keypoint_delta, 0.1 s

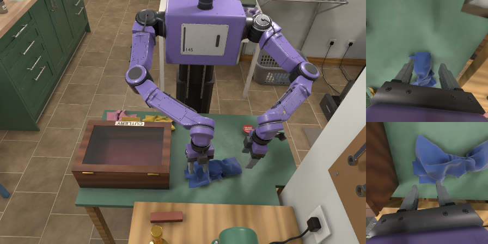R 89 845 538, 0 99 -11, 98 3 21, 45. L 289 834 585, -15 99 0, 0 0 -100, 63. Base. Camera 931, 3 73 68, 100 -4 0

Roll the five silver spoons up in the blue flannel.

R490513488501500510503498495 L481499489512500504512501495 B500500500
